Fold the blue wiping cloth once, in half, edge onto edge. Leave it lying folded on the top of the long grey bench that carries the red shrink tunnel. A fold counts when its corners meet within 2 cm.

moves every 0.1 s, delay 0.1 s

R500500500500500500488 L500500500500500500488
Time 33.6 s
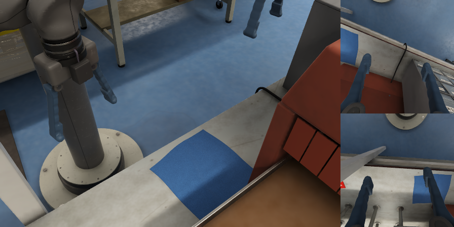C546 R453613353500600500567500574124e371548339 L560598420500600500567500575124e546548501

R504502502500499499500 L496503494499502499500
R511506506499497497467 L489508486497505498467
R520511509497494495500 L479515475495510497500
R528516511496491493460 L471521465494514497478
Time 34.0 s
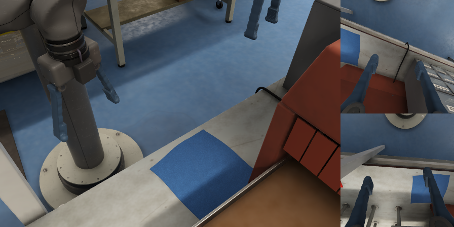C546 R456615355503600499564499577106e372550340 L556601416502600497571501571091e546550499

R534519511495489492464 L466526458492517496500
R536522508496489492465 L465529456492518495474
R536523505495489491500 L465531457491518495500e492538479
R536524500495489491480 L466533458491517495478
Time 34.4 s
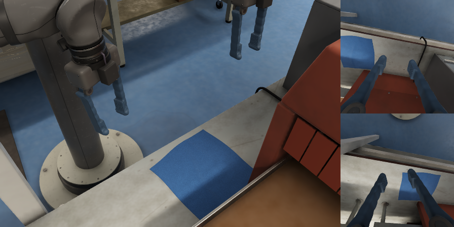C546 R470624358514599494552498586044e379558344 L542612399506599485586503551044e544562491

R536524496495489490500 L467536459491517495500
R536524492495489490500 L468538460491517495500
R534524488495489490500 L469541462491518495500
R533524485495489491500 L470543464491518495500
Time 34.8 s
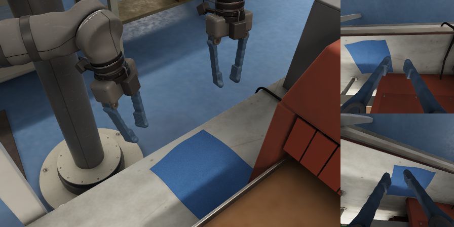C546 R482631355524597491541498591033e383567349 L531624387507597475594502534032e539576484

R529521484495490492500 L474541470491516496500e477538492
R523518486496491493500 L480535476493513497500
R515512489497494494500 L488524485495509497500
L494513492
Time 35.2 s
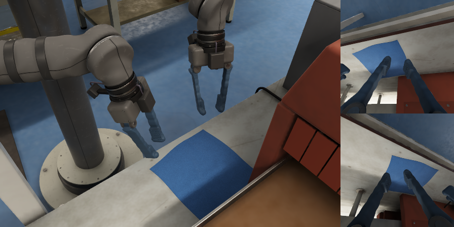C546 R490638350533594490530500595033e386573353 L523637377506594466599500517032e532588481

hold
hold
hold
R501502500500499499500 L500502500499501500500
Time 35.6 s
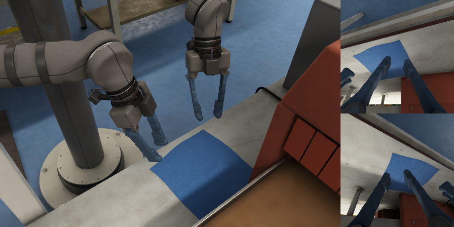C546 R491638349534593489529500596033e385573353 L523639377506593465599500516032e531589482

R505513500499495494500 L499513495494505500500
R509526500498491489500 L497526491489509499500
R509536501497488485500 L496535489485513499500
R508537500497488484500 L497537491484513498500
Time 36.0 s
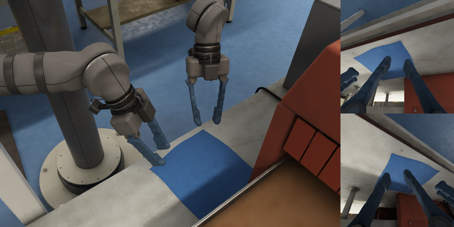C546 R494647350547588491519500598033e381580355 L522648374501588453600501504032e528592487

R504531500498491489500 L499531494488509499500
R502523500 L499522498
R501515500 L500514499
R500510500499500499496 L500509500499500499497
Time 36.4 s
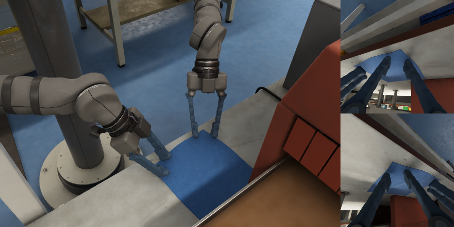C546 R495655350554584493513500599033e377586358 L521655373499584446600500498032e525595491

R500505500 L500506500
R500504501500500500492 L499504500500500500492
L499504499
R501504501500500501492 L499504499501500500497
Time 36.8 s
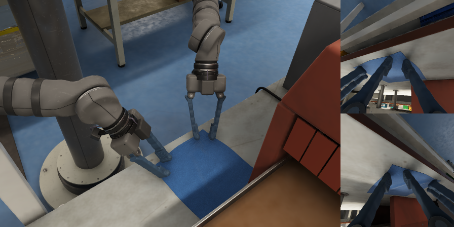C546 R495655350554584493513500599025e377587358 L521656373499584445600500498024e524596492

hold
R500504500500500500497 L499504500501500500497
R500504501 L499504499
R500504500500500500494 L499504499500500500494
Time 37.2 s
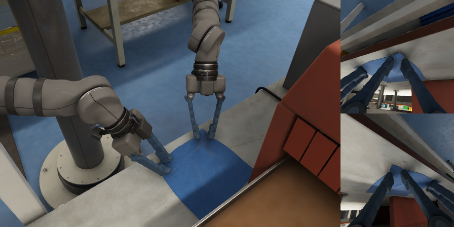C546 R495656350555583493513500599014e378587358 L521656372499584446600500498014e524596491

R501504501 L498504499
R501503501500500501496 L498504499500500500496
R502504501
R502504501500500501495 L498504499501500500495
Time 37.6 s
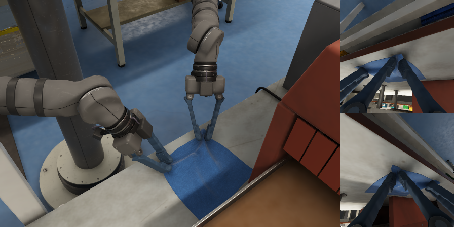C546 R496656351554584493513500599008e378587359 L520656372499584445600500498008e524597491

R502504502 L498504498
L498504498
R501504501 L498504498
R501504501
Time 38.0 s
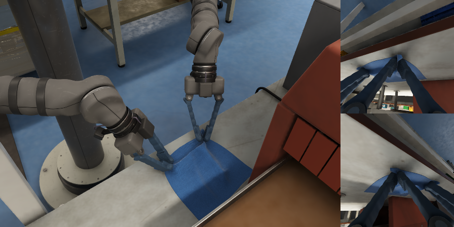C546 R497656351554584493512500599002e379587359 L520656371499584445600500498002e523597490

hold
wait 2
R500499501500501501500 L499499500
R500493501500501502500 L499493500502501500500
R500481500500501504500 L500481498504501500500
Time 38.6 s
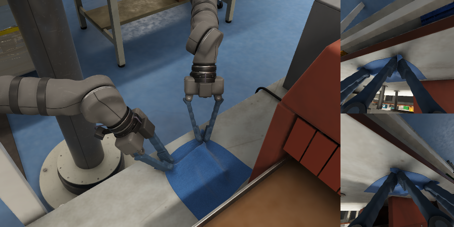C546 R497655351553584493513500599002e380586359 L520656371499584446600500498002e524597489

R501468499501502505500 L502468497506502500500
R502461498501502507500 L504462496507502500500
R502461498501502507500 L504461496507503500500
R502468497501502506500 L504468496506502500500e511487482
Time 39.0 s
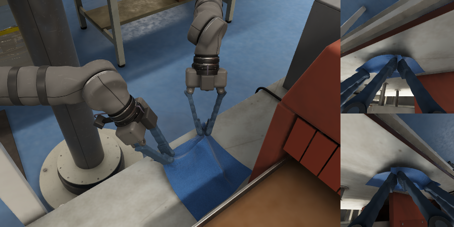C546 R497643351547588492515500599002e383579356 L520643370498588452600499495002e529591484

R502476498501501504500 L504476496504502501500e507491486
R502487499 L502486497502501501500
R501494499500500501500
L500499500
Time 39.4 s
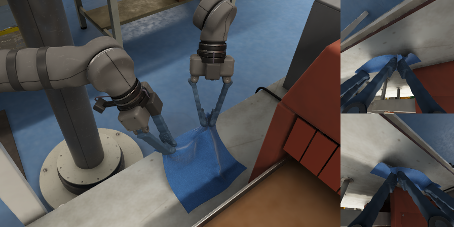C546 R498637350544590493516500599002e386575354 L521637369497590456600500494002e531589480

hold
hold
hold
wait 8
R496490505500501502500 L497490505502500500500
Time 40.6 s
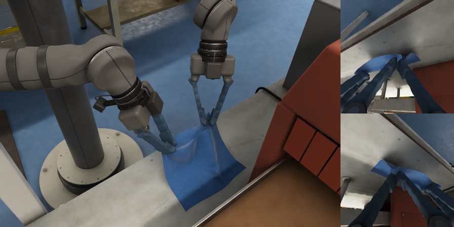C546 R498637350544590493516500599002e386575354 L521637369497590456600500494002e530589480

R492479512501502504500 L493479511504501499500
R486465521501502506500 L488465519506502499500
R482458528502503508500 L483457525508503500500
R478453533502503509500 L480453530510504500500
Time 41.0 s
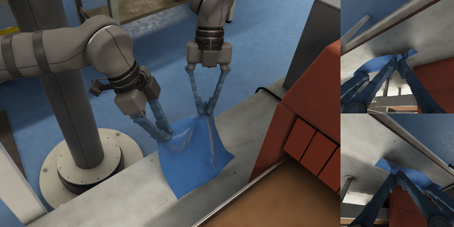C546 R494627356539592493519500598002e386570351 L518627374498592461600499492002e535583480

R476455536502503510500 L478455533510504500500
R474468538502502509500 L477468536509504500500
R475486537501502508500 L476486536507503500500
R481515527 L482516526e499502513
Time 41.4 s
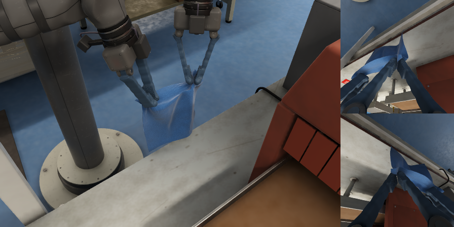C546 R484615371528596493523501597002e387560348 L509615388497596471599499488002e540572482

R491539514 L491540512e490519512
R503554497501500499500 L503554496500500501500e484530509
R513555484500500497500 L513554483497500501500
R521547471499500495500 L522546471495500500500
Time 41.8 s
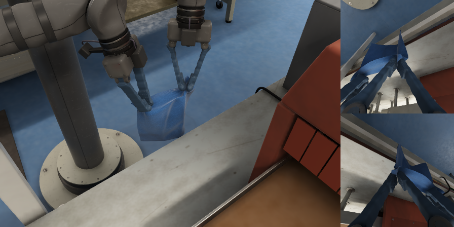C546 R485630370528596494523500597002e386569352 L510630388496596472599501487002e536580485

R528536461499500494500 L528536462494500500500
R533521454499500494500 L533521455494500499500
R536508450498500494500 L536508450494500499500
R538499448498500494500 L538499448494500499500
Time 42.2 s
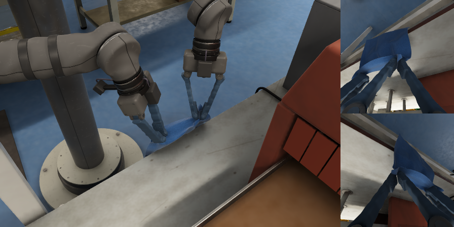C546 R497640353534594493523499597002e390574356 L522640370495594465599500487002e532587477

R538494448498500494500 L538494449494500500500
R533490454498500495500 L533489454495499500500
R528486462498501496500 L528486462496499500500e495498467
R521486472498501497500 L520486472
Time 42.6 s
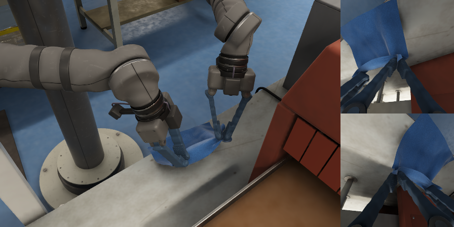C546 R507637339538592492523499597002e400570360 L532638356494592461599501487002e530588464

R515488480 L514488480
R508493489 L508492489499500499500
hold
R501499498
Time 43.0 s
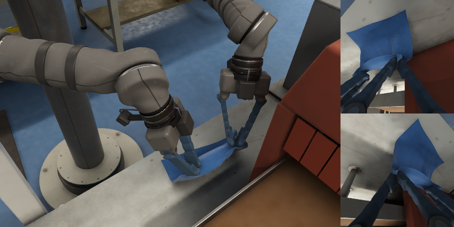C546 R510635334539592490523500597002e405567362 L535635351495591460599500487002e529587459

hold
hold
hold
hold
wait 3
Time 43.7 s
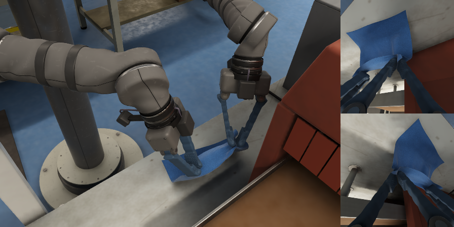C546 R510634333539591490523500597002e405566362 L535635351495591460599500487002e529587459

hold
hold
hold
hold
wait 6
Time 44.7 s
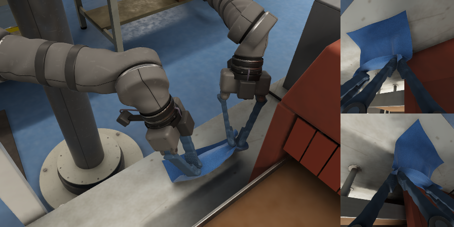C546 R510634333539591490523500597002e405566362 L535635351495591460599500487002e529587459

hold
hold
hold
hold
hold
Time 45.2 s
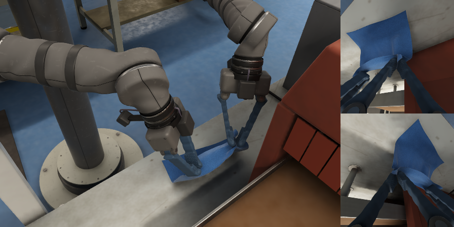C546 R510634333539591490523500597002e405566362 L535635351495591460599500487002e529587459

hold
R497502508499503498500 L501502501498503500500
R494504516499506496500e479511488 L501505502496507501500
R491510522498509494500e473516487 L500509505494509501500
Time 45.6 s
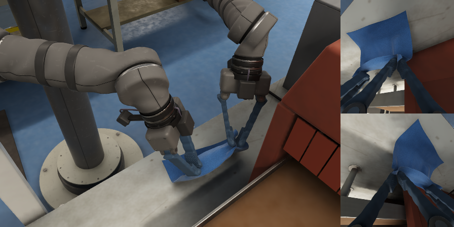C546 R510635335540591489525501597002e402568361 L535635351494591459599500485002e529587460

R490514524498510493500 L499514507493511502500
R489522528498510493500 L496522515492510502500
R489528530499510493500 L493528521493510502500
R489532529499508495500 L491531525494508501500
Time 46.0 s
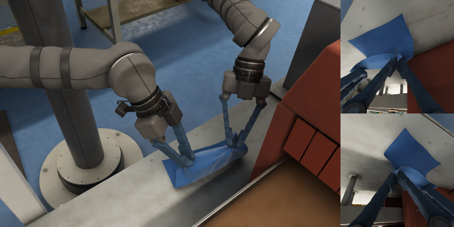C546 R506642345546586480539501592002e393576359 L534642356485586452596501472002e528591469

R490531525499506496500 L491530524496507501500
R492527520499504497500 L493527521497505500500
R494522516499503498500 L494522516498503500500
R496514509 L496514509
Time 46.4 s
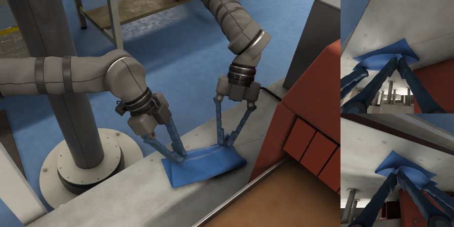C546 R503651353548584476544500590002e389585362 L532651363481584450594500465002e526594478

R498506504 L498506504
hold
R500500500
hold
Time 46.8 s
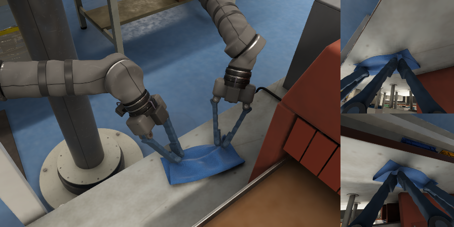C546 R503654354549584475545500589002e389586363 L531654364481584449594500465002e526595479

hold
hold
hold
hold
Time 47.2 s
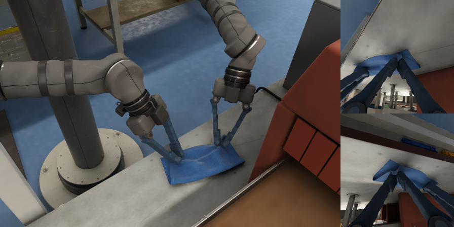C546 R503654354549584475545500589002e389586363 L531654364481584449594500465002e526595479

hold
hold
hold
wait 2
R498502503 L500502499
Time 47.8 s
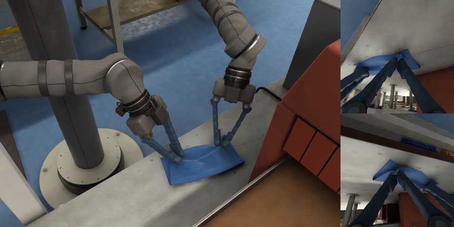C546 R503654354549584475545500589002e389586363 L531654364481584449594500465002e526595479

R496503506500500500510 L500504497500500500510
R494504506500500500508 L501504497500500500508
R494503504500500500517 L503503499500500500517
R493502501 L505501501
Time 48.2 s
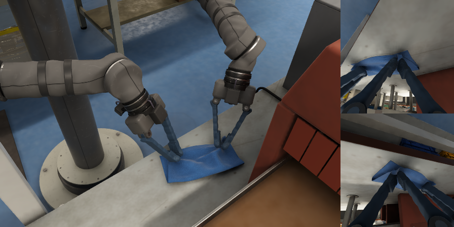C546 R501655356549584475545500589009e387587363 L532655364481584449594500465006e525595478

R494501500500500500519 L505500502500500500522
R494500499 L506500502
R495499499e495498495 L506500502
R494499498 L506499502
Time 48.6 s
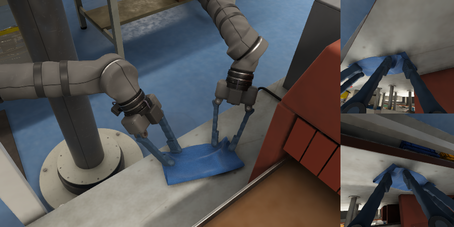C546 R499655356549584475545500589028e385587362 L534655364481584449594500465028e526595478

R495497498 L504497502
R496493499 L503492502
R498486500501501501509 L502486502500500500509
R497475500503506503500 L502474505504496499500
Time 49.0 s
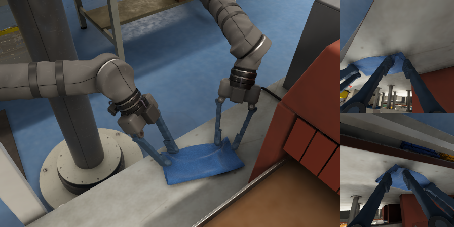C546 R497652356548584475545500589028e384586361 L535652365481584449594500465028e527594479

R496463502505511506525 L502464509508493499525
R492457504506514508500e517479494 L503457515511490498500
R489456508507515510540 L505456519511490498532
R484457510507516510540 L506458524512489498500
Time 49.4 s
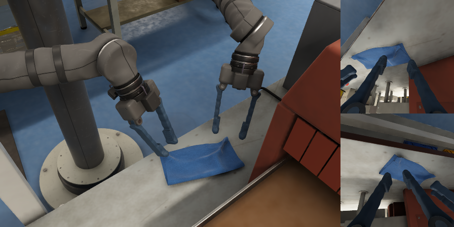C546 R495639357538589475558498581028e388580358 L536638369489589457597500475068e533585480

R480459514508516510540 L507460527512490499528e517473505
R476462517508516510540 L508463531512490499500
R474466519507516510540 L509466533512490499535
R476473518506514509540 L508473531510491499500
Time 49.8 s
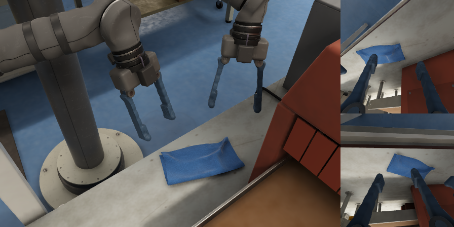C546 R487624363523595478573498568086e392572356 L539625380496595469599500488112e539575483

R480480515505511507538 L506480525508493499500
R487489509503507505500 L504489516505496500500
L502495507503498500500
hold
